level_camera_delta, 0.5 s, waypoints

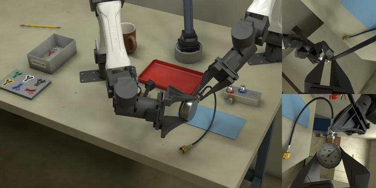R 106 829 980, 99 13 -10, 16 -95 28, 62. L 143 831 1038, -69 41 -59, 71 56 -43, 19. Camera 969, -2 62 78, 100 3 0

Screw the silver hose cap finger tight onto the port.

R500499500500499500495 L499500500440493395495
